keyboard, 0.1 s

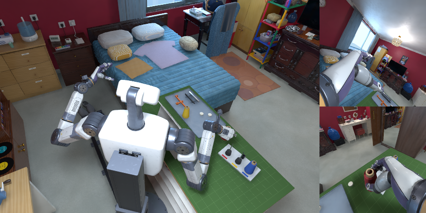R 485 1067 839, 30 76 58, 89 0 -46, 38, tips 15 17 124, 24 69 126, 6 71 125, -10 43 56, -22 42 51. L -296 813 1119, 95 16 28, 19 42 -89, 96, tips 15 12 123, 21 -106 124, 4 -106 125, -13 -107 122, -28 -104 102. Base. Camera 1276, 2 71 70, 100 -3 0

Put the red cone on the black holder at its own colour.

R> d10 r5 s14 e3 x15
